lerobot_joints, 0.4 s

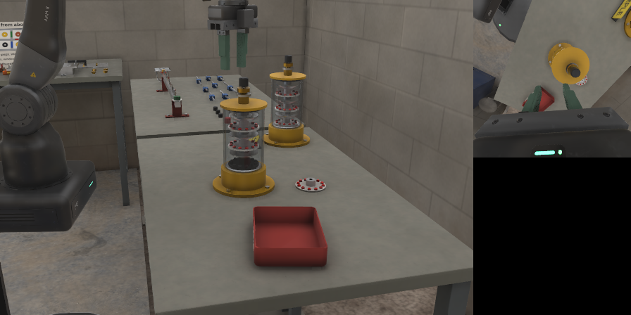R joints -2 24 72 0 84 45, 544 -46 314, 0 -1 -100, 68 73 -1, 42. Torso joints 453. Base. Camera 527 -1110 475, 2 94 -34, 100 -2 0
{"j1.pos": -2.4, "j2.pos": 23.9, "j3.pos": 72.3, "j4.pos": -0.4, "j5.pos": 83.9, "j6.pos": 45.4, "grip.pos": 38, "t1.pos": 452.8, "forward.pos": 0.0, "left.pos": 0.0, "turn_left.pos": 0.0}

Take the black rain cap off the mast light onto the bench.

{"j1.pos": -8.1, "j2.pos": 27.3, "j3.pos": 67.3, "j4.pos": -0.2, "j5.pos": 85.6, "j6.pos": 60.7, "grip.pos": 38, "t1.pos": 452.8, "forward.pos": -0.1, "left.pos": -0.1, "turn_left.pos": 0.0}
